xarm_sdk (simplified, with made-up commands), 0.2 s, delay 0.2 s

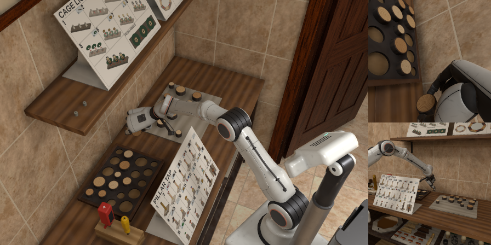R 883 63 94, 47 -17 -87, 39 92 3, 28, tips 21 32 176, 22 100 178, 9 62 91, -14 59 81, -31 59 72. Base. Camera -177 746 1523, 49 -46 -74, -68 -73 1
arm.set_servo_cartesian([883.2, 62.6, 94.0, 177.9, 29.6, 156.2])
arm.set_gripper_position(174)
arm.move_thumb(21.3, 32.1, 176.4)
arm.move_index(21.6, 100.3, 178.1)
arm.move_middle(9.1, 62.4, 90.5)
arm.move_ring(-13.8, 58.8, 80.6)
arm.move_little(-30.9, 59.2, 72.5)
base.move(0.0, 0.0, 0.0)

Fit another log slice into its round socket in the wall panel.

arm.set_servo_cartesian([864.3, 25.0, 94.4, 177.8, 20.6, 148.7])
arm.set_gripper_position(85)
arm.move_thumb(21.7, 44.1, 174.4)
arm.move_index(22.9, 88.4, 175.9)
arm.move_middle(9.1, 63.8, 89.2)
arm.move_ring(-14.8, 60.6, 79.4)
arm.move_little(-30.4, 59.2, 72.0)
base.move(0.0, 0.2, 0.0)
